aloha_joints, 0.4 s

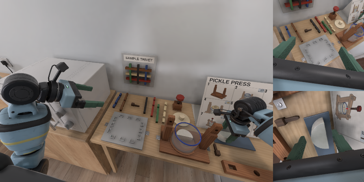R joints 76 46 -61 79 -117 91 -61, 550 -371 58, 2 -8 -100, 100 -3 2, 66. L joints 40 25 15 135 63 -103 173, 448 262 287, 62 -53 -58, -64 -77 1, 110. Torso joints 463. Base. Camera 160 19 591, 75 17 -64, 22 -98 0
[0.703, 0.439, 0.257, 2.361, 1.100, -1.791, 3.013, 1.00, 1.334, 0.797, -1.065, 1.381, -2.046, 1.590, -1.057, 0.60, 0.463, 0.000, 0.000, 0.000]

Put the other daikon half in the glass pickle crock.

[0.702, 0.439, 0.257, 2.361, 1.100, -1.791, 3.013, 1.00, 1.331, 0.796, -1.067, 1.377, -2.047, 1.585, -1.058, 0.31, 0.463, 0.000, 0.000, 0.000]
